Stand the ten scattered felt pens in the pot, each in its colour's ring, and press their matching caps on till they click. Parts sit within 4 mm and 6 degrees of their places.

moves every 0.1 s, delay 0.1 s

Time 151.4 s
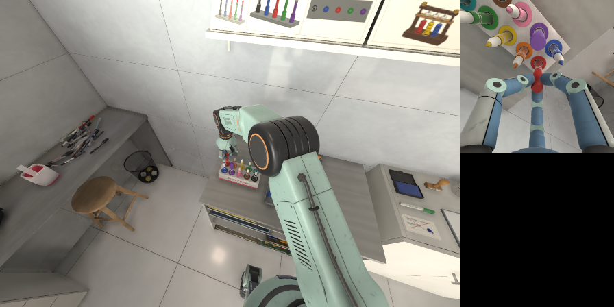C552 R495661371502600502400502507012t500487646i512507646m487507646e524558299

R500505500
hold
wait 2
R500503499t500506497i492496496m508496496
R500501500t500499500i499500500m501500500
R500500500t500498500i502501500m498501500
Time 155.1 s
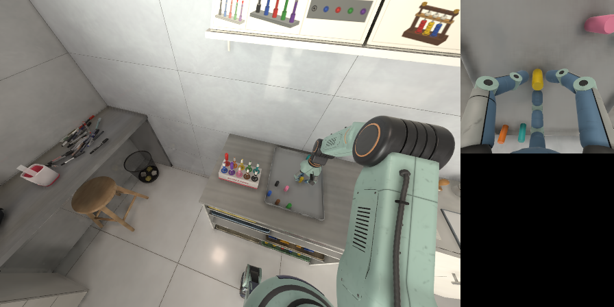C552 R598687351500600500431500573030t500477646i520511646m480512646e579558299

hold
hold
Rt500503500i496498500m503498500
hold
Rt500503501i496498500m503498501
Rt500503501i496498500m503498501
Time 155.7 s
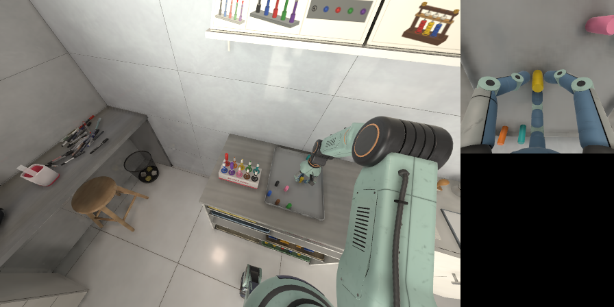C552 R598687351500600500431500573024t500480646i517510646m483510646e579558299

Rt500504500i496498500m504498500
Rt500505500i496497500m505497500
Rt500505500i496497500m505497500
Rt500505500i498499500m502499500
Rt500503498i495498497m505497497
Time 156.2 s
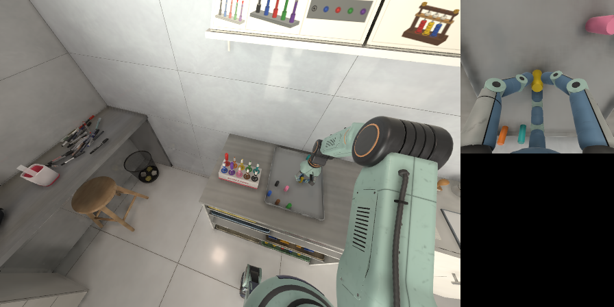C552 R598687351500600500431500573015t500485647i513507647m486508648e579558299

Rt500507496i489494494m511494494
R500501500t500511494i484491490m517490490
Rt500512494i483491490m517491490
Ri484491490
hold
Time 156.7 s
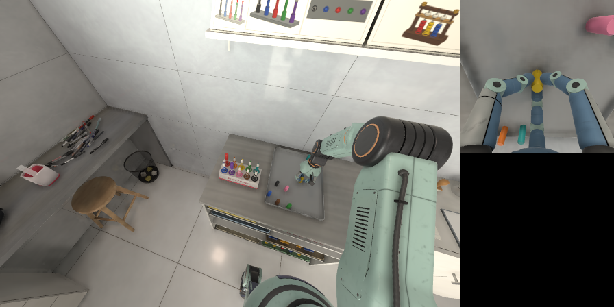C552 R598687351500600500431500573012t500486646i512506646m488507647e579559299

hold
R495480501501499500500
R488461502502497499500
R473455504503494499500
R459457507502492500500
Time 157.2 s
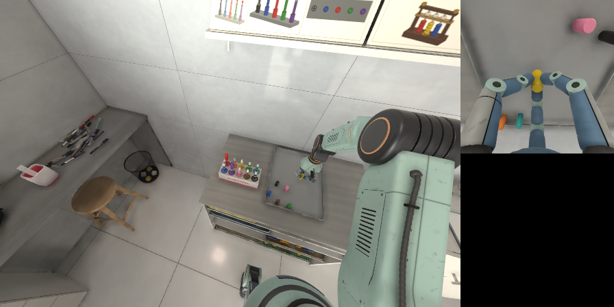C552 R592675352501600503428499569012t500486646i512506646m488507647e574548295

R449461509501489501500
R446466510500488501500
R444470510500488501500
R442472510500487500500
R442475510500487500500
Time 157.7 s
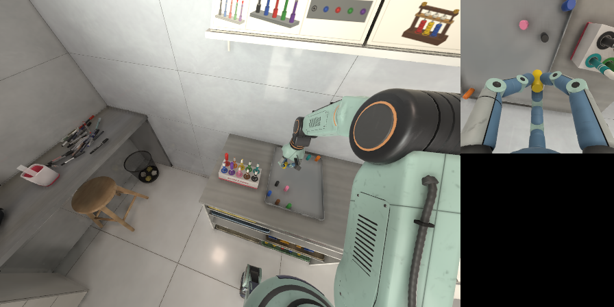C552 R562656357500600504415498552012t500486646i512506646m488507647e558537289

R440477511500487501500
R440480512499487501500
R440483511499487500500i484493491
R439487511499487500500
R442491510499488500500
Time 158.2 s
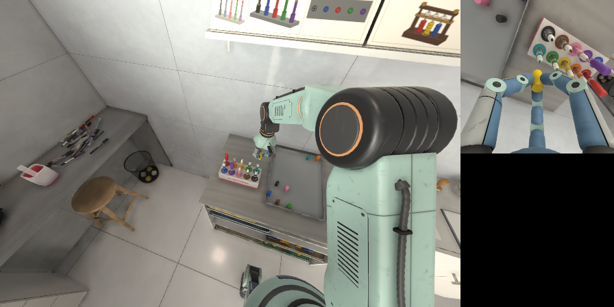C552 R529646363500600503404499530012t500486646i512507646m488507647e543537289

R456501508498491500500
R470509506497494499500
R485509503
hold
hold
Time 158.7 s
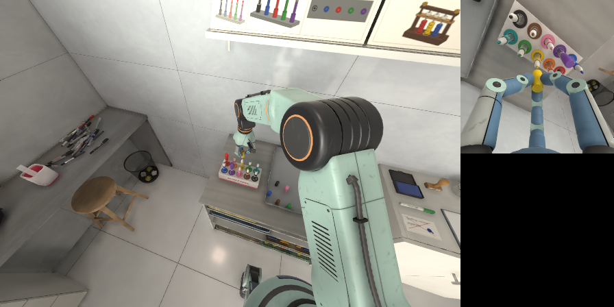C552 R515648366501600499402501520012t500486646i512507646m487507647e536543293

hold
R501509500501500501500
R501518500
R501521500
R500519500
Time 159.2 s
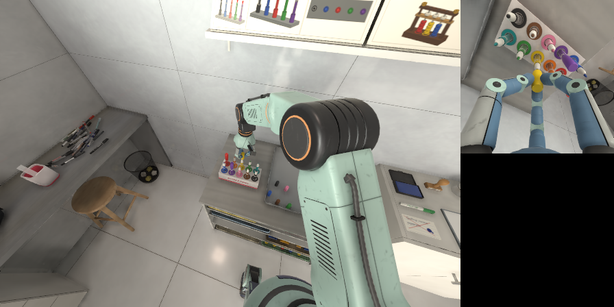C552 R515654366500600500402500520012t500486646i512507646m487507647e536546295

R500517500
R500515500i484492491m517492490
R500512500
R500508500
R500506500
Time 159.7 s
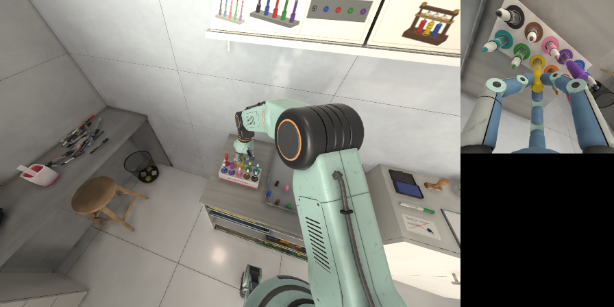C552 R515661366500600500402500520012t500486646i512507646m488507646e535549297

R500505500
hold
R500504500
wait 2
R500503500t500506497i492496496m509496496
R500501500t500499500i499500500m501500500
R500500500t500498500i502501500m498501500
R501497499t500496500i503502500m497502500
R504486497501500500500t500493500i506504500m493504500
R509475492501501500500t500493500i506504500
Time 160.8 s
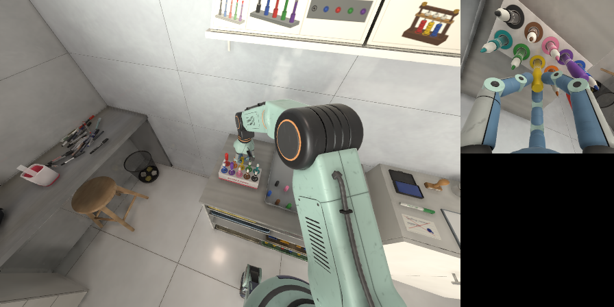C553 R516658365500600501402500520020t500482646i516509646m484509647e536547295

R523475480501503500500
R536484469500505500500i502501500
R542495462499506500500
R543504461499507500500
R543510462499508500500
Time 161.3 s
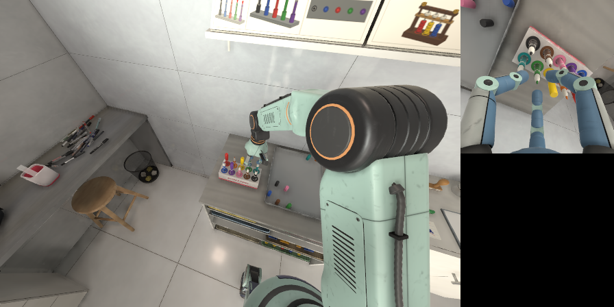C552 R532652351500600502404499528030t500477646i520511646m480512647e545532284

R543514462499509500500
R541517463499509500500
R541519464499509500500
R540521465499510499500
R539524465499511499500
